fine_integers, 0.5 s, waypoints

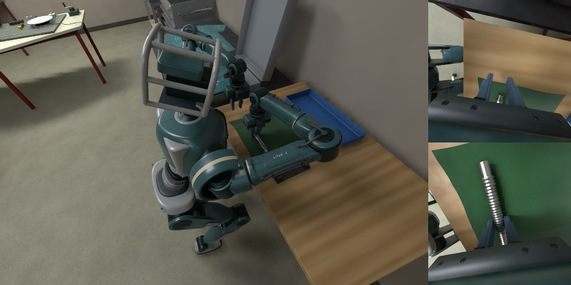R 311 18 20, 0 0 -100, 100 -2 0, 22. L 297 192 58, -1 0 -100, 100 -5 -1, 30. Base. Camera -44 -518 710, 18 62 -76, 93 -36 -7
31127,1789,1990,22434,21958,-65,2188,29732,19189,5823,-22671,-21622,127,2955,0,0,0

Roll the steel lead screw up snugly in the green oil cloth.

31129,1809,1937,22435,21950,-72,3788,29737,19184,5847,-22672,-21621,122,2955,-55,8,0
